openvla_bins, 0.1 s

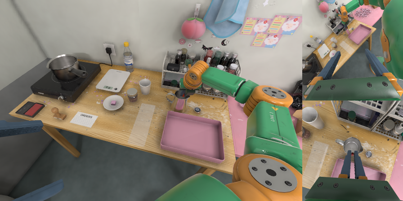R 160 -33 670, 2 28 96, 100 1 -2, 9. L -145 72 178, 50 3 87, 56 75 -35, 80. Camera 621, 0 -67 -74

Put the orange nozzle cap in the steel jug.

127 128 139 128 128 128 23 128 128 128 128 128 128 255
